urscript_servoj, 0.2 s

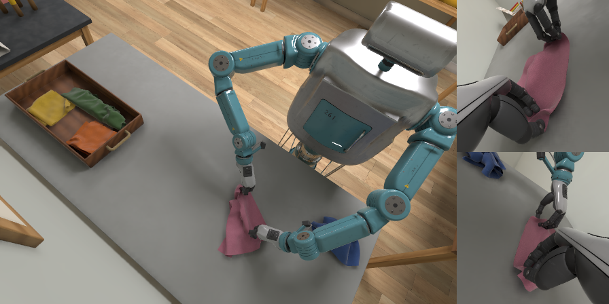R joints 77 51 -105 109 44 -31 34, 454 -151 834, 2 3 -100, 69 72 3, 0, tips 15 43 122, 21 56 124, 4 55 123. L joints 72 7 -88 40 109 -46 -61, 575 13 813, 1 -2 -100, -23 97 -2, 16, tips 16 -35 121, 21 -63 124, 4 -69 124. Torso joints 328. Base. Camera 856 -88 1792, -45 -20 -87, -58 80 12
servoj([1.3380, 0.8842, -1.8350, 1.8947, 0.7720, -0.5366, 0.6008]) # right
rq_move(255) # right
set_thumb([0.015, 0.043, 0.122]) # right
set_index([0.021, 0.056, 0.124]) # right
set_middle([0.004, 0.055, 0.123]) # right
servoj([1.2573, 0.1237, -1.5334, 0.6980, 1.9092, -0.8106, -1.0602]) # left
rq_move(212) # left
set_thumb([0.016, -0.035, 0.121]) # left
set_index([0.021, -0.063, 0.124]) # left
set_middle([0.004, -0.069, 0.124]) # left
set_torso([0.328])
set_base([0.000, 0.000, 0.0000])

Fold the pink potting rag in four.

servoj([1.3391, 0.8835, -1.8356, 1.8932, 0.7741, -0.5360, 0.5996]) # right
set_thumb([0.017, 0.051, 0.119]) # right
set_index([0.021, 0.050, 0.122]) # right
set_middle([0.004, 0.054, 0.123]) # right
servoj([1.2498, 0.1196, -1.5303, 0.6855, 1.9109, -0.8111, -1.0729]) # left
rq_move(235) # left
set_thumb([0.016, -0.040, 0.120]) # left
set_index([0.021, -0.058, 0.123]) # left
set_middle([0.004, -0.064, 0.124]) # left
set_base([0.000, 0.000, 0.0001])
